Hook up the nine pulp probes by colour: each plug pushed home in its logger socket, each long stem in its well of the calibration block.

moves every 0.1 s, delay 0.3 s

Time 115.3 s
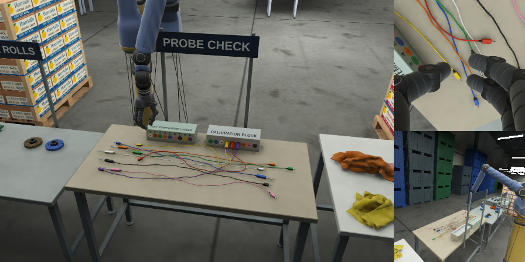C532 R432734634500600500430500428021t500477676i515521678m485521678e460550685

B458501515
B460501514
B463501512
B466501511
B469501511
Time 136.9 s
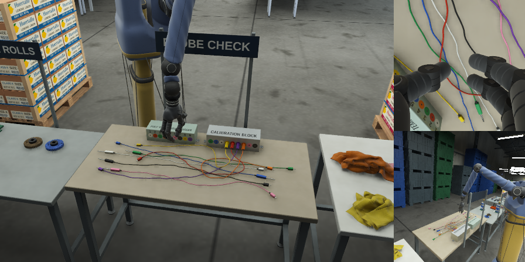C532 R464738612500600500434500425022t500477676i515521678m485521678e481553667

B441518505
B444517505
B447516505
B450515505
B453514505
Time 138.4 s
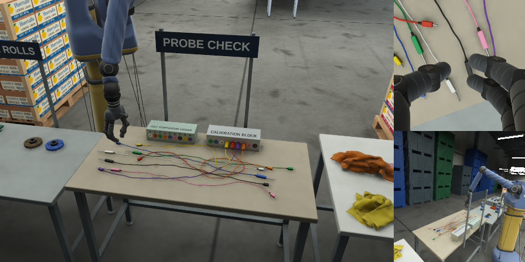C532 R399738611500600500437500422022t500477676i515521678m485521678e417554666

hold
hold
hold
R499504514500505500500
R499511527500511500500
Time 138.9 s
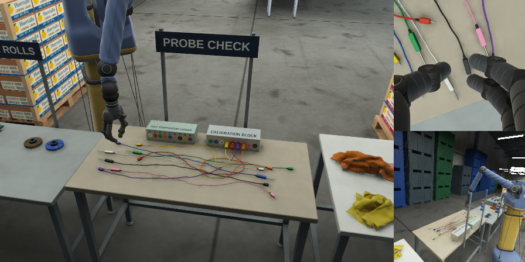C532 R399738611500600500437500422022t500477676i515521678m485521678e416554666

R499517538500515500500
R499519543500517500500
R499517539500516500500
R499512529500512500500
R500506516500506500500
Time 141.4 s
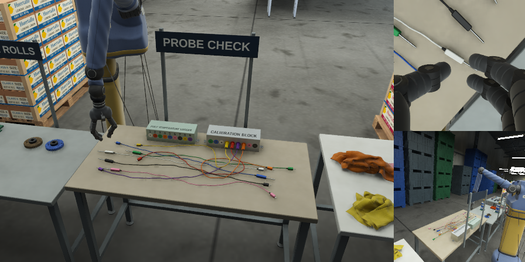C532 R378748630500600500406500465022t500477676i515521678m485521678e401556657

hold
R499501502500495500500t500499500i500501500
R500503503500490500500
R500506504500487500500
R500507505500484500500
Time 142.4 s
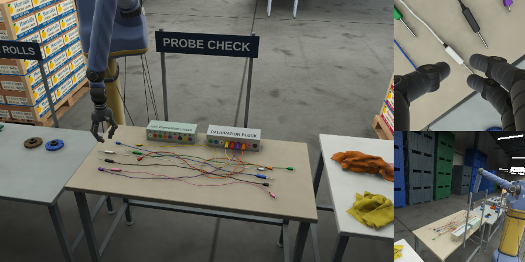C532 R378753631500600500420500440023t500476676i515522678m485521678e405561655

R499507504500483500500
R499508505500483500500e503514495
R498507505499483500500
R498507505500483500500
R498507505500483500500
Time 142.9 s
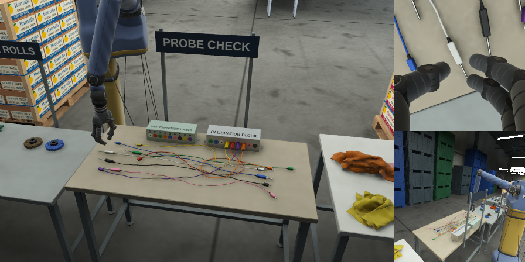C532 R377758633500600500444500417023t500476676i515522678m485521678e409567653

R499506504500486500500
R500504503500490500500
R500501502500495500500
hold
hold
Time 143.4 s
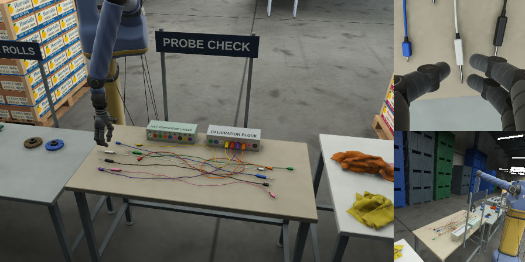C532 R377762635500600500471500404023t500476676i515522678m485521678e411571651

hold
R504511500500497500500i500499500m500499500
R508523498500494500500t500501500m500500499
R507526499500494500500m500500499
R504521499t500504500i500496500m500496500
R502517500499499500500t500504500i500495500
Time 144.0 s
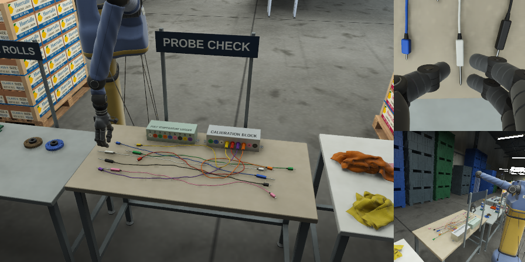C532 R378766635500600500476500403023t500476676i515522678m485521678e412576650

R500514502499499500500t500504500i500495500
R499507502t500504500i500495500m500495500
R499501501t500504500i500495500m500495500
Rt500504500i500495500m500495500
Rt500505498i500496498m500496498
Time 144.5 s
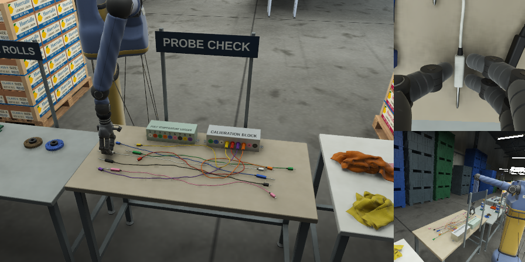C532 R379777635500600500481500402014t500481676i515517678m485518678e413585648

R500501501t500517492i500487494m500487494
Rt500528485i500478489m500478489
Rt500531483i500476488m500476488
hold
R500497501
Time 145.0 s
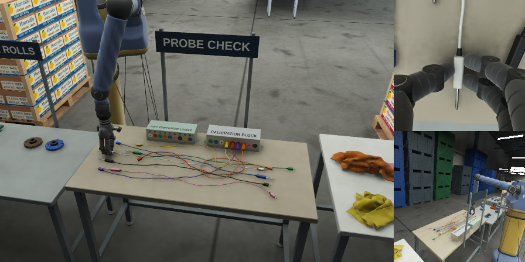C532 R379777635500600500481500402008t500483676i515514678m485515678e413585648

R501488501500501500500i500476489e495493501
R505476501501502500500
R514466498502507499500
R525462497504512498500
R533465496505514498500
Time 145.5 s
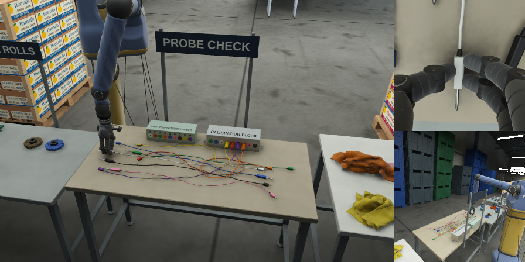C532 R380774634500600500480500402007t500484675i515514677m485514677e412580649

R539472495505515497500
R545483494504515496500
R548491494503515495500e490497501
R550496495503515494500e489503498
R551498496503515494500e491506497
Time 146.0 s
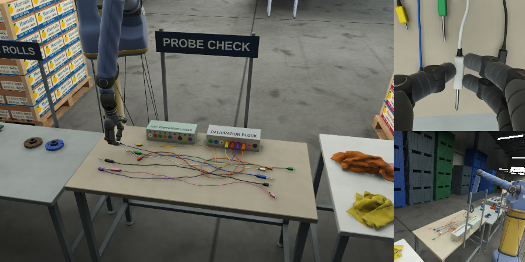C532 R396757632505600507458508410007t500484675i515514677m485514677e409563654

R552499497503515494500e493509496
R552499497503515494500e493511495
R551498496502515494500
R552498496502515494500
R551498496502515494500
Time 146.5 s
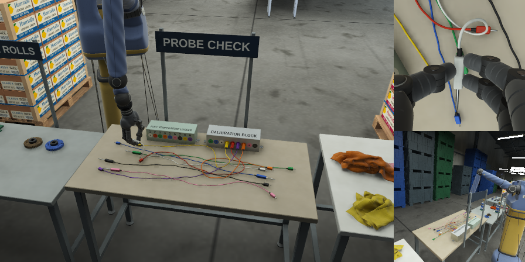C532 R424756629517598510436518426007t500484675i515514677m485514677e404563654

R551498495502515494500
R552498496503515494500
R551499497503515494500e496520493
R551498497502515494500e497521493
R551498497502515494500e500522493
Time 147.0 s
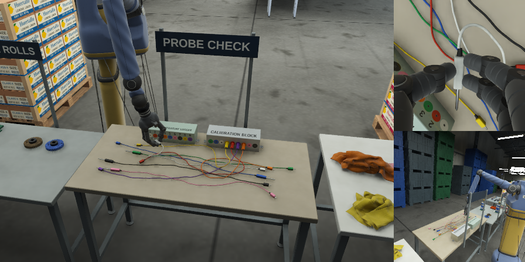C532 R453755626529595508420529448007t500484675i515514677m485514677e402568652

R551498497502515494500
R552498496502515494500
R551498496502515494500
R551498497502515494500
R552497497502515494500
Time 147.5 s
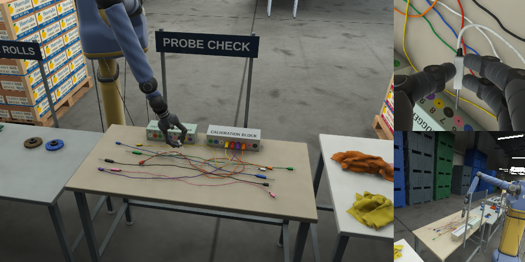C532 R482755623540591503412540474007t500484675i515514677m485514677e402578649

R551498497502515494500
R550498496502515494500
R549498497502515494500
R541498498501513495500
R530498499501509496500
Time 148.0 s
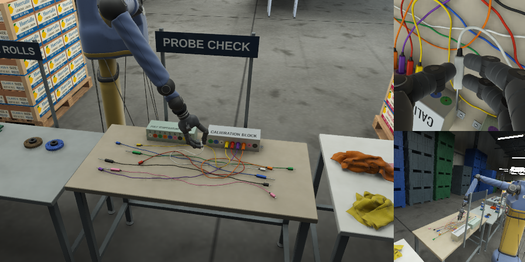C532 R511754621549587495413550501007t500484675i515514677m485514677e406590646

R515497500500505498500
hold
hold
hold
hold
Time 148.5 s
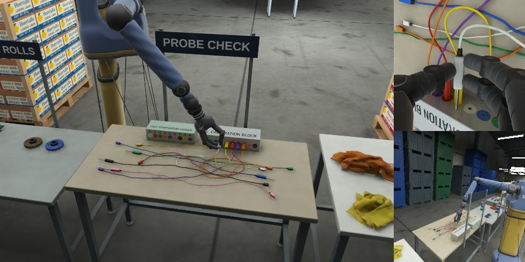C532 R528754619553584488418554518007t500484675i515514677m485514677e410597645

hold
hold
R498498501
hold
hold
R498498501
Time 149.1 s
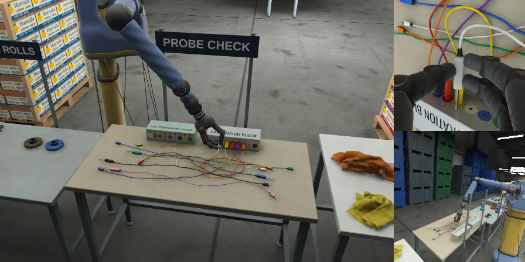C532 R528754619553584488418554517007t500484675i515514677m485514677e410597645

hold
R499503503
R500511506
R500518509
R500520510
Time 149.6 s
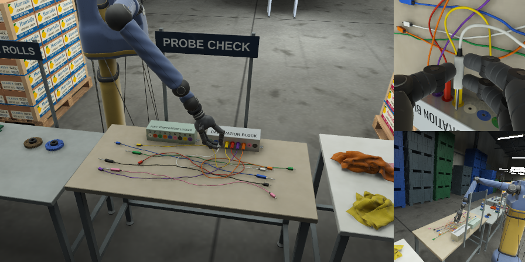C532 R527755620553584488418555517007t500484675i515514677m485514677e410597645

R500520510
R500518509
R500512507
R499505504
hold
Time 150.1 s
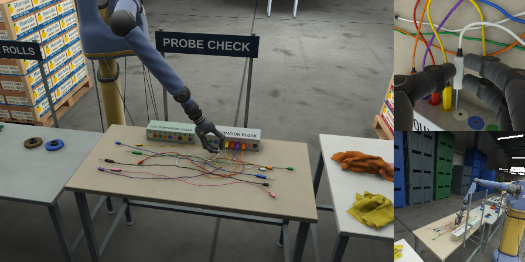C532 R528766624553584488418554517007t500484675i515514677m485514677e415605645

hold
hold
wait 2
R500497501
hold
Rt500529485i500475488m500476488
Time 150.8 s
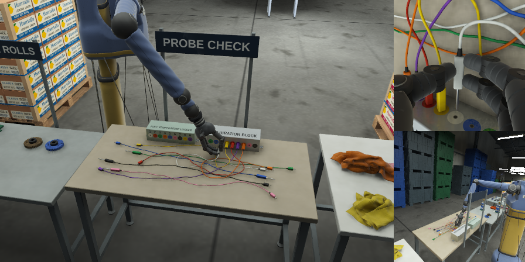C532 R528768625553584488418554517007t500484675i515514677m485514677e415606645

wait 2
R500498506501500500500
R501498511
R501498511
R500498509
R500499507
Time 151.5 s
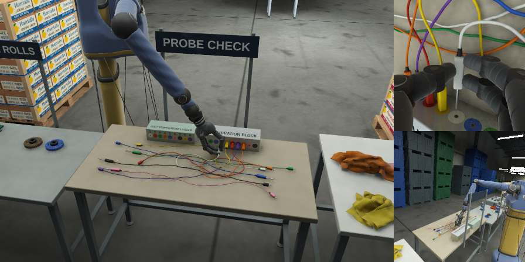C532 R529767626553584489418554518007t500484675i515514677m485514677e415606645

R500499507
hold
hold
hold
R500498507
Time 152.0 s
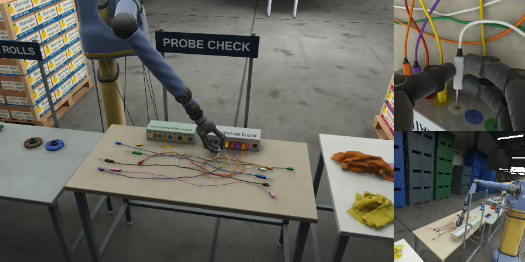C532 R529768630553584489418554518007t500484675i515514677m485514677e416606645

R501498514
R502498517
R502498517
R502498515
R502498514
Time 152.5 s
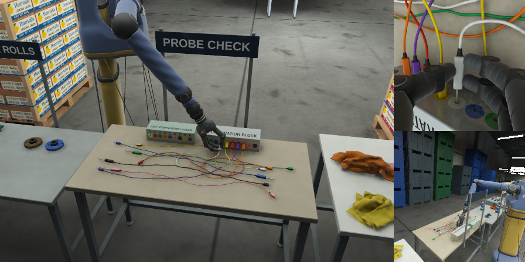C532 R530767634553584489418554518007t500484675i515514677m485514677e416607645

R501498512
R501498511
R501498511
R501499510
R500498509
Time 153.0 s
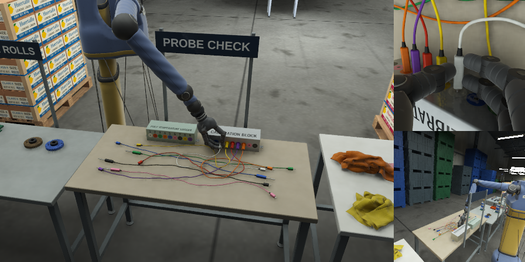C532 R531767638553584488418554518007t500484675i515514677m485514677e416607645

hold
hold
hold
R499499504t500515494i500487495m500487495
R499498501t500499500i500499500m500499500
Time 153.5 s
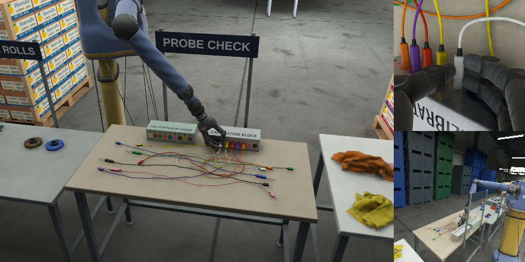C532 R531767639553584488418554517007t500484675i515514677m485514677e416607645

R499498501t500499500i500501500m500501500
Rt500498500i500503500m500503500
Rt500497499i500503499m500503499
hold
Rt500498500m500502500
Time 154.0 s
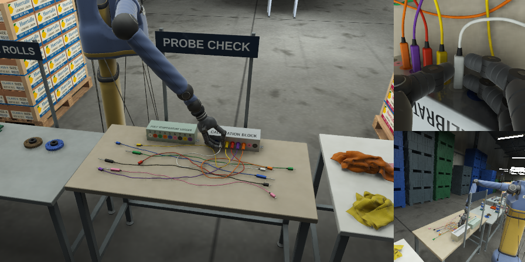C532 R531767639553584489418554517012t500482676i515516678m485516678e416607645

R497497501500500499500t500501500i500501500m500502500
R493489498t500501500e493498499
R488480494500499500500t500501500e487490499
R482474488500496501500i500502500m500501500e486481500
R475475482500492503500t500498501i500503501e487477501
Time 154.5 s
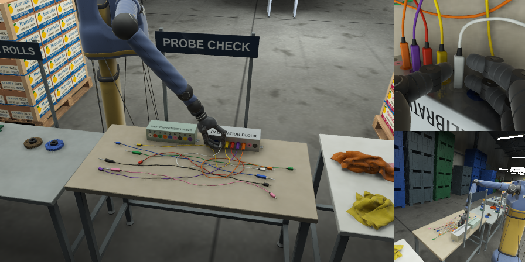C532 R530766639553584489418554517016t500480675i515518677m485519677e415606645

R469474475500487505500m500501501e486474502
R464475472500484506500t500497501m500501501e487474503
R458481474500483506500m500501501
R454488478499483506500
R451495483497483506500
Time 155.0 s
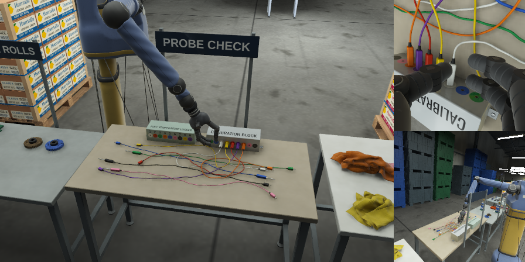C532 R516753628549587498413549502019t500479676i515521678m485521678e405591646

R448500487496483506500
R446503489496483505500
R446503489496483505500
R446504489496483505500e502494502
R446503489496483506500e502497501
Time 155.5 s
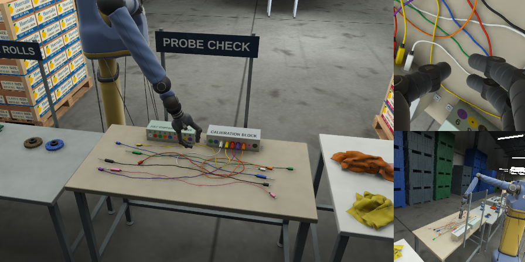C532 R489752619539592507413539471021t500477676i515521678m485521678e403579648

R447503489496483506500
R446504489496484505500
R446504489495484505500
R447503490495483506500
R447503490496483506500
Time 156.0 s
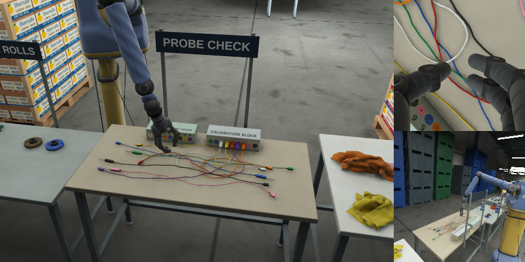C532 R460755613527596510424528442021t500477676i515521678m485521678e403573650

R446504490496483505500e507507498
R446504489496483505500e506508498
R447504489495484506500e509509498
R447504490495484506500e510512497
R447504491496483505500e509513497
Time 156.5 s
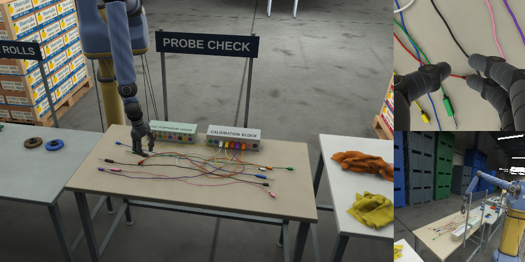C532 R430758606515599508444515418021t500477676i515521678m485521678e407571651

R447503490496483505500e508515496
R449504490495484505500e508516496
R456503492496487505500e506516496
R467502495497490504500
R482499497498494502500
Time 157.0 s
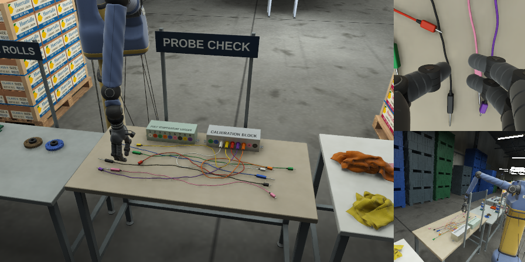C532 R402761600504600503472504404021t500477676i515521678m485521678e411575650

R494499500
hold
hold
hold
hold
R501499501
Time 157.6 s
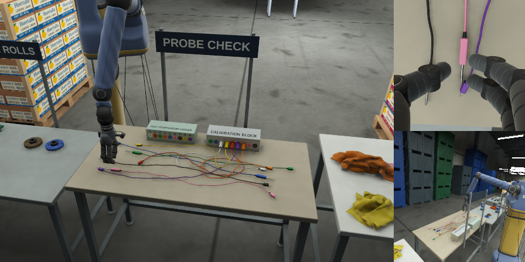C532 R392762598500600500481500402021t500477676i515521678m485521678e412577650

hold
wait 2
R504511498
R508523495
R508526496
R505520497t500504500i500496500m500495500
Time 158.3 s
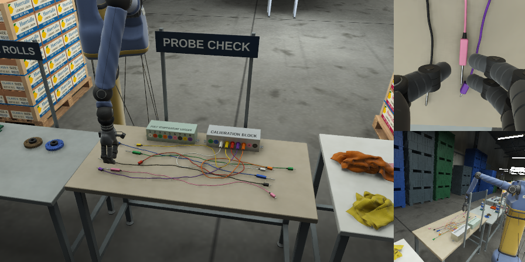C532 R393763598500600500481500402021t500477676i515521678m485521678e413578649

R502516499i500495500
R500514502t500504500i500495500m500494500
R499507502t500504500i500495500m500494500
Rt500504500i500495500m500494500
Rt500499500i500498500m500500499
